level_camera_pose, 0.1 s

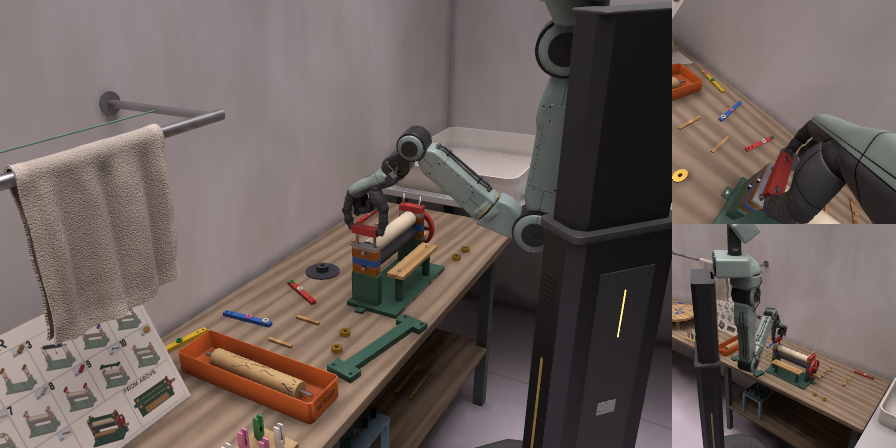R 57 632 1480, 0 100 0, -85 0 53, 43, tips 20 14 149, 19 99 150, 8 53 76, -13 51 68. Base. Camera 866, -1 39 92, 100 3 0
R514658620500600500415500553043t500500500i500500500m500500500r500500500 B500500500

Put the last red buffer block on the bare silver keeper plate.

R514663620500600500415500553028t501518498i502483498
